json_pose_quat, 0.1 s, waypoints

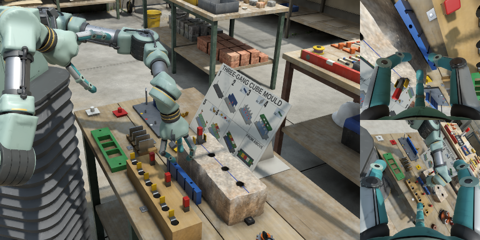R 359 -72 466, 19 79 -58, 97 -23 2, 142, tips 0 -82 147, 71 41 147, -71 41 147. L 582 62 116, 16 15 -98, -71 -67 -22, 42, tips 0 28 146, 25 -14 146, -25 -15 146. Base. Camera 833 -959 831, -21 85 -49, 97 24 0
{"right": {"position": [0.359, -0.072, 0.466], "rotation": [0.281, -0.693, -0.555, -0.365], "gripper": 0.142, "thumb": [0.000, -0.082, 0.147], "index": [0.071, 0.041, 0.147], "middle": [-0.071, 0.041, 0.147]}, "left": {"position": [0.582, 0.062, 0.116], "rotation": [0.100, -0.911, 0.397, -0.046], "gripper": 0.042, "thumb": [0.000, 0.028, 0.146], "index": [0.025, -0.014, 0.146], "middle": [-0.025, -0.015, 0.146]}, "base": [0.000, 0.000, 0.000]}

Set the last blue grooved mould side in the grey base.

{"right": {"position": [0.358, -0.070, 0.466], "rotation": [0.280, -0.692, -0.556, -0.365]}, "left": {"position": [0.592, 0.054, 0.091], "rotation": [0.104, -0.907, 0.406, -0.042], "index": [0.025, -0.015, 0.146], "middle": [-0.024, -0.015, 0.146]}}
